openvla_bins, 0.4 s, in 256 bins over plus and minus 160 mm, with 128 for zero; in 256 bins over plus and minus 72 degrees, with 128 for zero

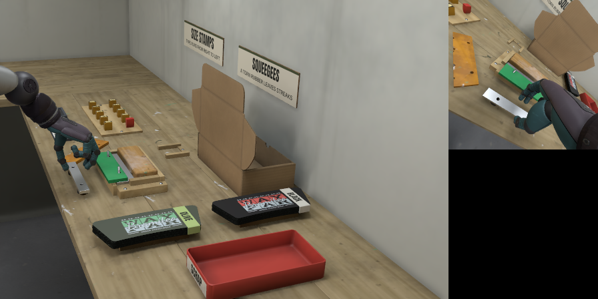R -366 36 1422, -4 93 37, 91 -12 39, 35, tips 15 21 124, 23 72 126, 6 72 125, -10 40 66, -22 39 60. Base. Camera 631, 4 -93 -37

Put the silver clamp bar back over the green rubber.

127 144 134 129 128 128 95 128 128 128 128 128 128 128 128 128 128 128 128 128 128 128 128 128 128
